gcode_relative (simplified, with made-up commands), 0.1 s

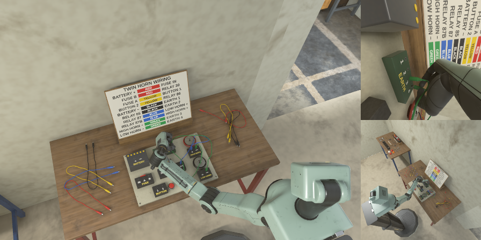R 722 167 67, 15 -72 -68, 99 17 4, 0, tips 22 43 129, 25 65 131, 8 54 76, -14 51 67. Base. Camera -84 447 1574, 52 -21 -83, -33 -94 3

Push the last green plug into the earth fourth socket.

G91 G1 X-1.1 Y1.5 Z-0.1 A-1.4 B-0.2 C-0.4 S0.3
M100 (thumb) 0.9 1.0 -0.8
M100 (index) 0.9 -1.1 -0.7
